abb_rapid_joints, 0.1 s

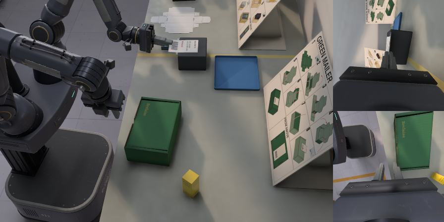R joints -32 25 -44 78 12 83 -100, 488 -221 173, 0 26 -97, 100 0 0, 24. L joints 2 31 -15 129 -20 -66 -95, 557 252 79, 99 -8 -10, -10 -1 -100, 0. Torso joints 395. Base. Camera 881 -925 1039, -20 64 -74, 97 23 -6
T_ROB_R: MoveAbsJ [-32.4,25.0,-44.2,77.7,12.0,83.1,-100.3], vmax, fine, tool0;
T_ROB_R: g_MoveTo 24.3;
T_ROB_L: MoveAbsJ [1.6,31.4,-15.4,128.7,-19.5,-66.0,-94.5], vmax, fine, tool0;
T_ROB_L: g_MoveTo 0.3;
Set_torso [395.0];
Set_base [0.0,0.0,0.0];

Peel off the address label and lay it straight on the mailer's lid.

T_ROB_R: MoveAbsJ [-32.3,25.1,-44.2,77.6,12.1,83.1,-100.3], vmax, fine, tool0;
T_ROB_L: MoveAbsJ [1.4,30.6,-15.5,129.9,-19.5,-66.2,-94.8], vmax, fine, tool0;
T_ROB_L: g_MoveTo 0.2;
Set_base [0.0,-0.1,0.0];
